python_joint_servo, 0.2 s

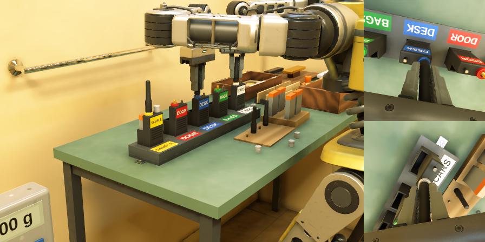R joints 95 35 -93 99 -86 89 -72, 446 -123 957, 0 0 -100, -68 -73 0, 17. L joints 92 32 -90 102 -88 91 72, 431 97 958, 1 0 -100, -3 100 0, 16. Torso joints 397. Base. Camera -425 1123 1276, 63 -71 -31, -75 -67 0
right.servo_j([1.649, 0.604, -1.626, 1.734, -1.505, 1.551, -1.261])
right.gripper.move(0.017)
left.servo_j([1.606, 0.552, -1.565, 1.777, -1.542, 1.587, 1.256])
left.gripper.move(0.016)
torso.move(0.397)
base.move(0.000, 0.000, 0.000)

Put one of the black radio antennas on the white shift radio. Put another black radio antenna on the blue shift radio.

right.servo_j([1.662, 0.602, -1.649, 1.731, -1.496, 1.531, -0.749])
right.gripper.move(0.000)
left.servo_j([1.594, 0.549, -1.557, 1.768, -1.541, 1.594, 0.736])
left.gripper.move(0.000)
